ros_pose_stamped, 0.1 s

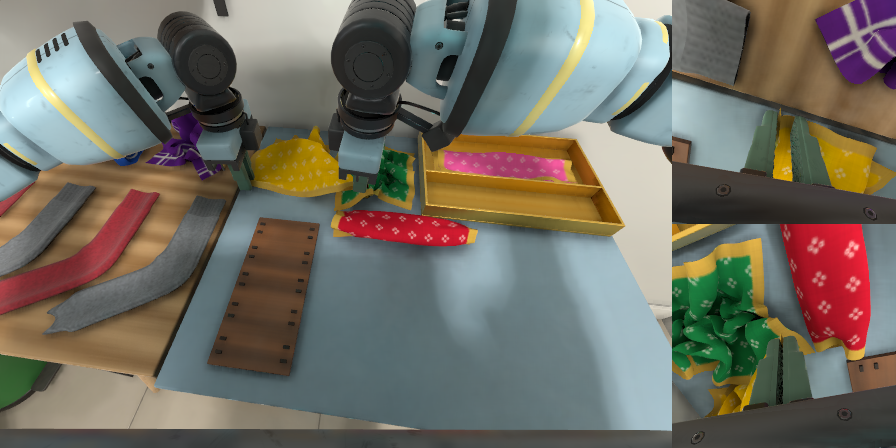R 549 -38 56, 13 -1 -99, -97 21 -13, 2. L 599 161 13, 1 -1 -100, 100 -3 1, 14. Base. Head 0 54. Camera 241 0 373, 58 0 -81, 0 -100 0
right_pose: {position: {x: 0.5489, y: -0.0377, z: 0.0563}, orientation: {x: -0.626, y: 0.777, z: -0.047, w: 0.048}}
right_gripper: {position: 0.0020}
left_pose: {position: {x: 0.5989, y: 0.1614, z: 0.0130}, orientation: {x: 0.717, y: 0.697, z: 0.002, w: 0.008}}
left_gripper: {position: 0.0143}
base: {forward: 0.0000, left: 0.0000, turn_left: 0.000}
head: {pan: 0.002, tilt: 0.948}

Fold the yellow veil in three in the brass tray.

right_pose: {position: {x: 0.5493, y: -0.0377, z: 0.0559}, orientation: {x: -0.626, y: 0.777, z: -0.047, w: 0.048}}
right_gripper: {position: 0.0005}
left_pose: {position: {x: 0.5996, y: 0.1616, z: 0.0091}, orientation: {x: 0.717, y: 0.697, z: 0.002, w: 0.007}}
left_gripper: {position: 0.0145}
base: {forward: 0.0000, left: -0.0001, turn_left: 0.000}
